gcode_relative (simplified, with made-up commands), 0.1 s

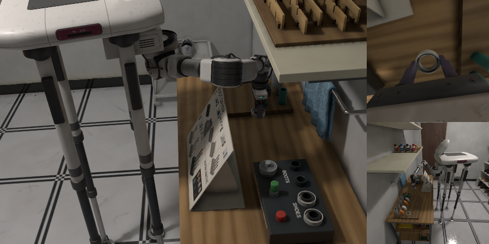R 614 -56 103, 0 0 -100, 21 98 0, 56. Base. Camera 47 -1393 1091, 15 80 -58, 97 -23 -7

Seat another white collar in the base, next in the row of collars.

G91 G1 X-0.3 Y-24.3 Z1.8 A0.0 B0.0 C0.0 S47.2
